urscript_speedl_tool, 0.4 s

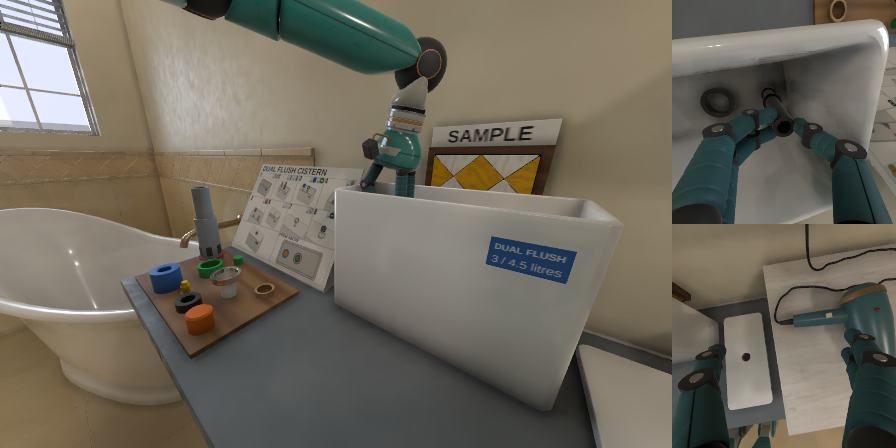R 422 -36 -26, 42 81 40, 69 0 -73, 126, tips 0 -75 146, 12 74 147, -12 74 147. L 84 107 422, -17 97 16, -62 -23 75, 15, tips 0 17 145, 12 -15 146, -12 -15 145. Base. Head 46 17. Camera 1079, 0 30 96, 100 0 0

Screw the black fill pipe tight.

speedl(in_tool([0.000, 0.000, 0.000, 0.00, 0.00, 0.00]), a=5) # right
rq_move(0) # right
set_thumb([0.000, 0.000, 0.000]) # right
set_index([0.000, 0.000, 0.000]) # right
set_middle([0.000, 0.000, 0.000]) # right
speedl(in_tool([-0.002, -0.003, 0.002, 0.00, 0.00, 2.05]), a=5) # left
rq_move(255) # left
set_thumb([0.000, 0.000, 0.000]) # left
set_index([0.000, 0.000, 0.000]) # left
set_middle([0.000, 0.000, 0.000]) # left
set_base([0.000, 0.000, 0.000])
set_head([0.00, 0.00])
